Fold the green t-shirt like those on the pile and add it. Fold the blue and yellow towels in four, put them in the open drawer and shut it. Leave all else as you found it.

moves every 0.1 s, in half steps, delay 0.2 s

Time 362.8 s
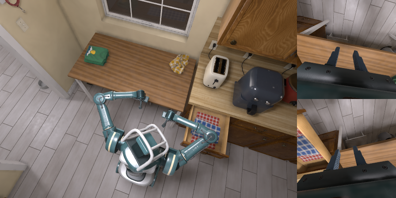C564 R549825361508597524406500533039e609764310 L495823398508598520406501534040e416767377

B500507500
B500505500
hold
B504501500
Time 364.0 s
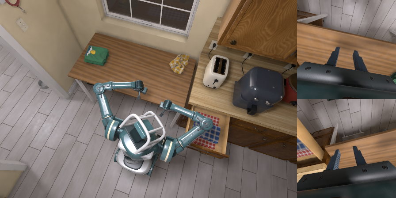C564 R546825388508597524406500533039e606764337 L493823426508598520406501534040e413767404

B565520500
B565520500
B563520500
B559519501
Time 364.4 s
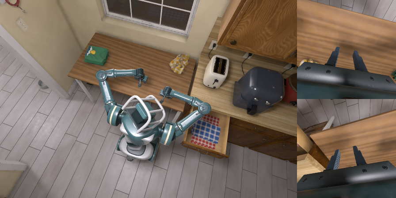C564 R547825418508597524406500533039e608764366 L494823455508598520406501534040e414767433

B554518501
B548515500
B541513500
B532510500
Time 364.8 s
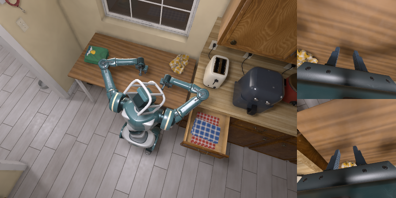C564 R548825443508597524406500533039e608764392 L494823480508598519406501534040e415767458

B522507500
B512504500
hold
hold
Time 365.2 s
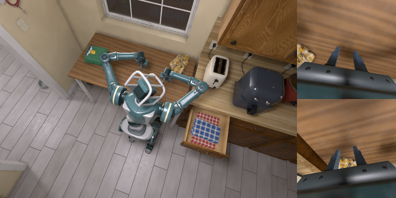C564 R548825454508597524406500533039e608764403 L495823491508598519406501534040e415767469

hold
hold
hold
R501506519508510502497
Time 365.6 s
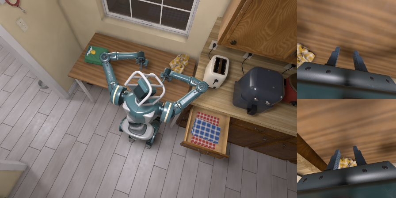C564 R548825454508597524406500533039e608764403 L495823491508598520406501534040e415767469

R505512536514522502500
R507516545516526502500
R506516547518526503500
R507516545518526503500
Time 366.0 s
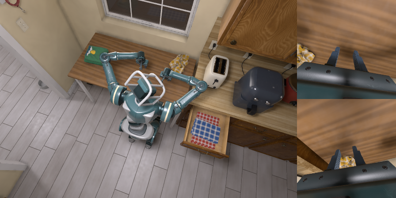C564 R549827460510595531411496545036e607765405 L495823491508598520406501534040e415767469

R505514545518526503497
R505514543518526503500
R507514543520526503500
R507514543518526503500
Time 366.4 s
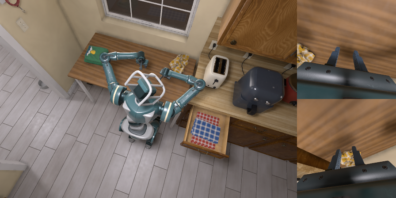C564 R551831471517589541423486562033e605767409 L495823491508598520406501534040e415767469

R507514543518526503497e482502522
R507514545518524503500
R507514543518524503500
R508516541518526503500
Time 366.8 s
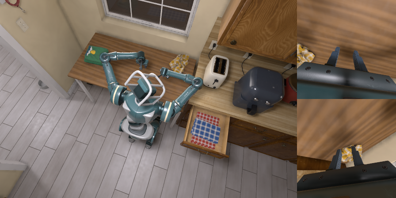C564 R552834481523584549436475573030e601768414 L495823491508598520406501534040e415767469

R509516544518526503500
R514526547518524503500
R521536553518524503497
R525542554515524504500
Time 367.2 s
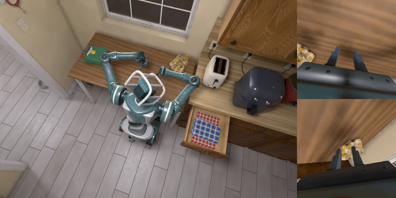C564 R555839491532577555451464580030e597773420 L495823491508598520406501534040e415767469

R527542555515524504500
R527540555516524502500
R525542554518524503497
R525542554518524503500
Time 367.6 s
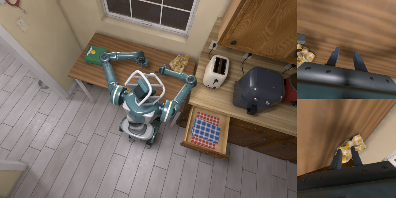C564 R560847501539573556465455582027e593781426 L495823491508598520406501534040e415767469

R524538550516522502500
R515524531510514501500
hold
hold
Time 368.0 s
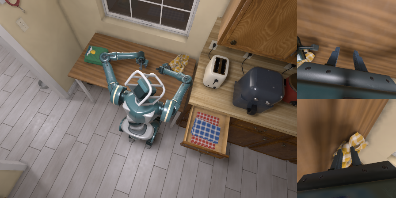C564 R564855511547567557479446581024e588789430 L495823491508598520406501534040e415767469

hold
hold
hold
R502504507
R506508516
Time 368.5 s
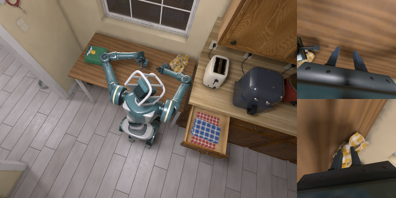C564 R564855511547567558479445581024e588789430 L495823491508598520406501534040e415767469

R507512519
R508512517
R508510517
R507510519
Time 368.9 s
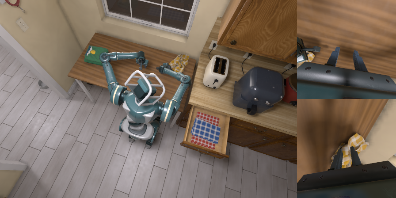C564 R566857514547567557479445581024e586791431 L495823491508598520406501534040e415767469

R507510519
R509510519
R509510519
R509512519
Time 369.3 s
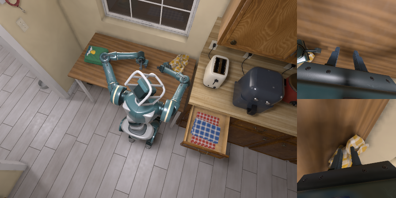C564 R568859519547567557479445581024e585793432 L495823491508598520406501534040e415767469

R508512517
R508510517
hold
hold
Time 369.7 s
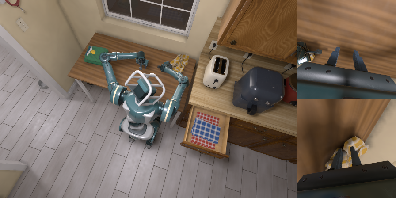C564 R570861522547567557479445581024e583795433 L495823491508598520406501534040e415767469

R500500500
hold
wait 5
R496498493
R491494487
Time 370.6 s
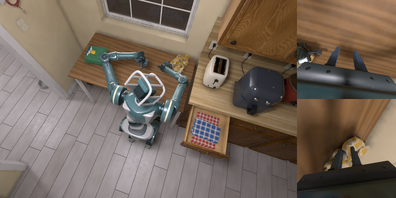C564 R570861523547567558479445581024e583796433 L495823491508598520406501534040e415767469

R492490485
R492490483499500502500
R490492483
R490494485
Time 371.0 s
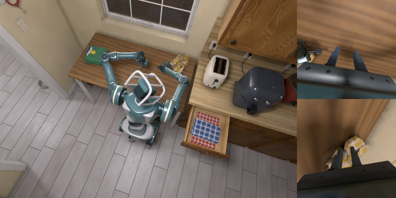C564 R568859519547567558479445581024e584794433 L495823491508598520406501534040e415767469

R494496492
hold
hold
R496502501498500499497
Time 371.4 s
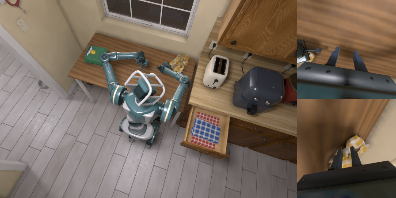C564 R567859518547567558479445581024e585793432 L495823491508598520406501534040e415767469

R492506500498500499494
R492508498
R494508500
R498508506
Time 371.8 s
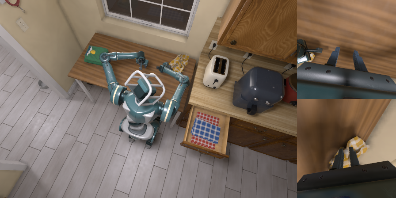C564 R566860518547568557479446582018e584793433 L495823491508598520406501534040e415767469

R503506511
R507506514
R507506514
R508506515501500498500
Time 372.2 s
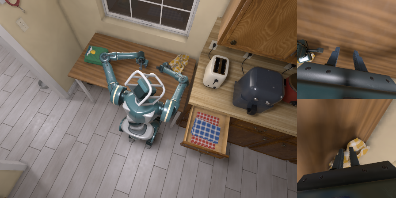C564 R566861520547568557479446581018e583795433 L495823491508598520406501534040e415767469

R508504517
R506504516
R507504514
R504504507
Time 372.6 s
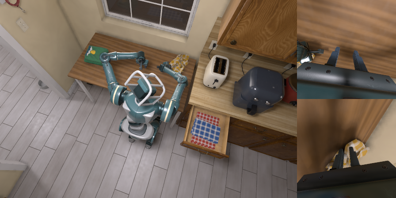C564 R567862523547567557478446581018e581796434 L495823491508598520406501534040e415767469

R501502502
hold
hold
R496492491
R493484481502500501500
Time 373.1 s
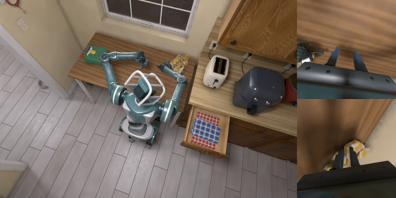C564 R568863524547567557478446581018e580797434 L495823491508598520406501534040e415767469

R491480479
R491482479500498500500
R495482486492488498500
R504484493486480496500
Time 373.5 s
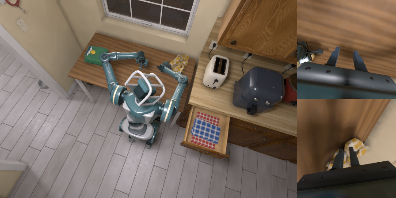C564 R566860520547567558478445581018e583794433 L495823491508598520406501534040e415767469

R507484498485476496500
R507486498483474493500
R505484497483474493500
R507484496483474493500
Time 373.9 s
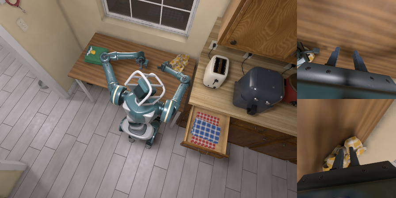C564 R567856519540571558465454581018e587789431 L495823491508598520406501534040e415767469

R507484496483474495500e513476489
R507486496483474495500
R505486495483474493500
R507486496483474493500
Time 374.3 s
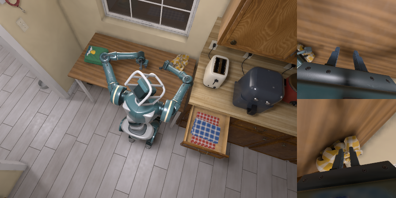C564 R568853518532577555447466578018e591785428 L495823491508598520406501534040e415767469

R509490498485476494500
R510494503487478494500
R509496505486480496500
R510496503486480496500
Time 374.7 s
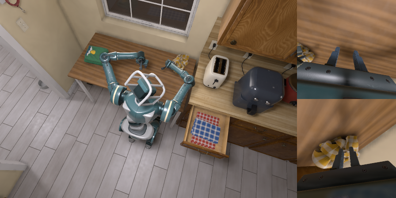C564 R570850517526582552432477570018e592783427 L495823491508598520406501534040e415767469

R510496503485478494500
R512498503485478494500
R510498503487478494500
R510496503487480494500
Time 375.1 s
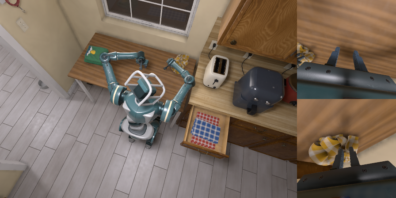C564 R572849518521586546421487560018e592783427 L495823491508598520406501534040e415767469

R512496503487480494500
R510496503486480496500
R506498500492486498500
hold
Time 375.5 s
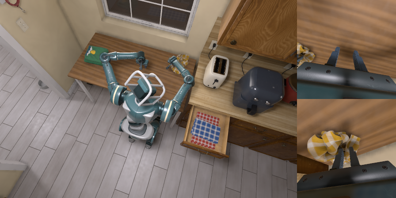C564 R575849519517590540411496546018e591784428 L495823491508598520406501534040e415767469

hold
hold
R501506504503506495500
R498510506508510492500
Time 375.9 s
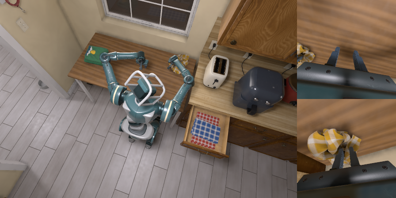C564 R575848518516590539410497544018e592784427 L495823491508598520406501534040e415767469

R496512507511512490500
R498512506511512490500
R498512506511512490500
R498512508511512490500
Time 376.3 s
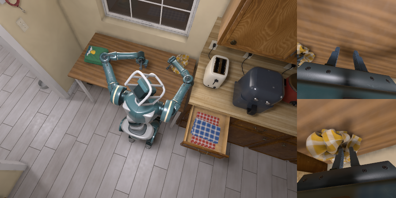C564 R575851520524587543414499550018e589784429 L495823491508598520406501534040e415767469

R496512507511512490500
R497512505510510492500
R502514507507506496500
R506516508
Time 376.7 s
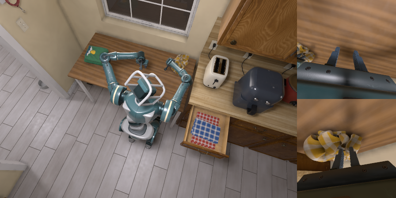C564 R574853521534581547418501558018e586785431 L495823491508598520406501534040e415767469

R508516510
R508514510
R506514510
R508516508
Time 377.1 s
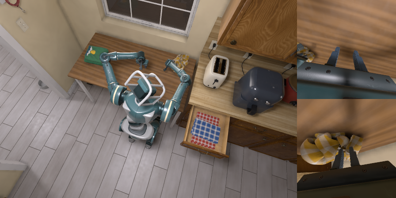C564 R575856523536580549419500559018e585788432 L495823491508598520406501534040e415767469

R508516508
R506514508
R502510507
hold
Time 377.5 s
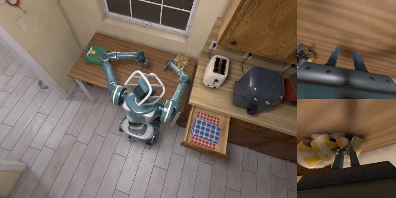C564 R577860525536580549419500559018e584790433 L495823491508598520406501534040e415767469

R500500500500500500497
R501498498500500500508
hold
hold
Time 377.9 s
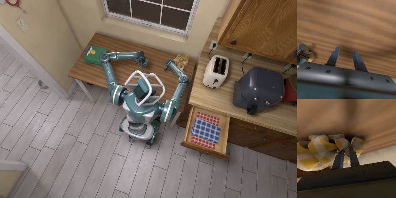C564 R577861525536580549419500559016e583791433 L495823491508598520406501534040e415767469

hold
R501502502500500500497
R501504504500500500492
R499504502500500500487
hold
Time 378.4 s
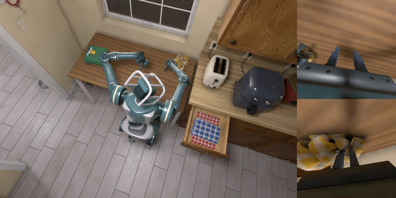C564 R577861526536580549419500559008e583791433 L495823491508598520406501534040e415767469

hold
R502500501
hold
hold
hold
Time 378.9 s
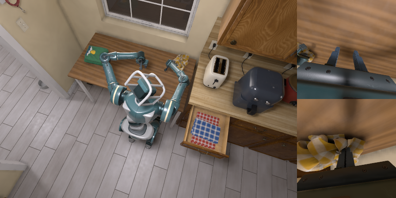C564 R577861526536580549419500559001e583791433 L495823491508598520406501534040e415767469

R490476489499504504500 L495494497498500493500
R480452480497510510500 L489486493493502486500
R475440477499512512500 L484482490492502483500
R473444476499512512500 L484484491492502485500
R475444477497512512500 L488484493492502485500
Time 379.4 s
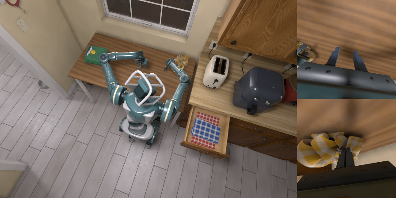C564 R575854523534582546422497562001e585786432 L493821490514598517406508534040e409768467

R475444477496512514500 L486482492492502485500
R476444475498512514500 L484482490492502483500
R476446473498514514500e506462487 L486480490490502483503
R476448473498516516500 L486478490490502483500
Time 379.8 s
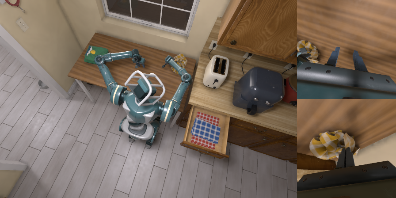C564 R569842518531585542428491569001e587779429 L490817488525596510408520535040e401772464

R476450473498516516500 L484478491490502483500
R476450473498516516500 L484480490492502483500
R474448472498516516500 L484478490493502481500
R474448472496514515500 L484478490491502481500
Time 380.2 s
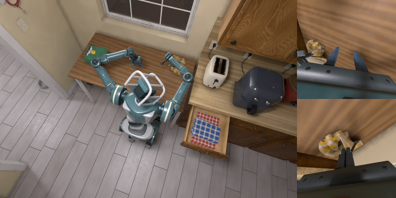C564 R564830511525589538439484578001e588772426 L486812486539592503413536534043e394775460

R474448472496514515500 L486478490490502483500
R474450472498516516500 L486478490490502483500
R475450470498516516500 L484476490492504483500
R475448470498516516500 L484476490492502483500
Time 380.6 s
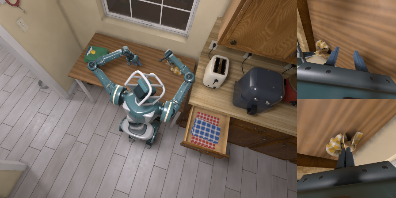C564 R558818505518593533451479584001e589767424 L483807484551586496420550532043e388779456

R474448472498516516500 L484476490490502483500
R476448475498516516500 L484478491490502483500
R476448475498516516500 L484478491490502483500
R474446472498516516500 L484476490491502481500
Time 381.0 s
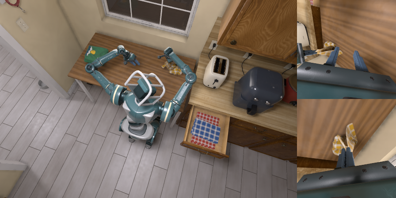C564 R553809500512594531462476589001e589762421 L480802482561579490426560530043e383782451

R475448470496514515500 L484476490493502481500
R475450470496514515500 L488478493492502483500
R477452471498516516500 L491482494492502485500
R477452469498516516500e501476482 L493484494492502485500
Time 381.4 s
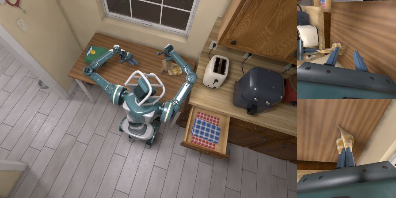C564 R547796493503596528477474594001e589758419 L476797480571568483437573526043e379785447

R478452467497516518500 L493484494492502483500
R478452467497518518500 L491484494492502483500
R477452469498516516500 L492484492492502485500
R475450469498516516500 L492484492492502485500
